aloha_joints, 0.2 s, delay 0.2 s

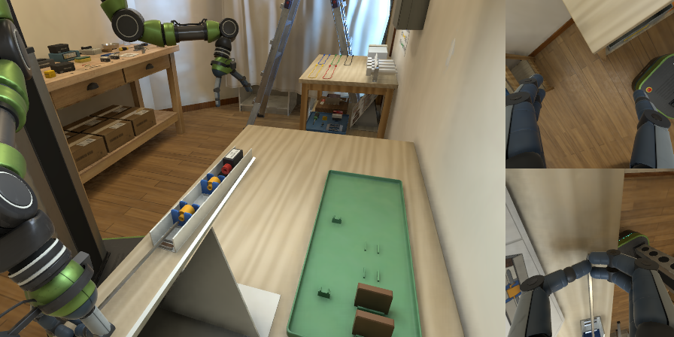R joints 66 19 57 26 -58 127, 310 -661 24, -14 12 -98, -91 37 18, 0, tips 0 -6 128, 12 7 130, -12 7 130. L joints 8 15 75 21 -112 21, 562 231 104, 29 -9 -95, -84 -49 -22, 126, tips 0 75 145, 12 -74 147, -12 -74 147. Torso joints 816. Base. Camera 557 -948 454, 5 86 -50, 100 -8 -2
[0.138, 0.268, 1.316, 0.373, -1.957, 0.362, 1.00, 0.000, 0.075, 0.145, 0.012, -0.074, 0.147, -0.012, -0.074, 0.147, 1.151, 0.330, 1.000, 0.455, -1.012, 2.222, 0.00, 0.000, -0.006, 0.128, 0.012, 0.007, 0.130, -0.012, 0.007, 0.130, 0.816, 0.000, 0.000, 0.000]

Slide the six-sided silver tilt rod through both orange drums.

[0.138, 0.268, 1.316, 0.373, -1.956, 0.362, 1.00, 0.000, 0.075, 0.145, 0.012, -0.074, 0.147, -0.012, -0.074, 0.147, 1.134, 0.307, 1.035, 0.449, -1.018, 2.246, 0.00, 0.000, 0.003, 0.124, 0.012, -0.010, 0.115, -0.012, -0.011, 0.112, 0.816, 0.000, 0.000, 0.000]
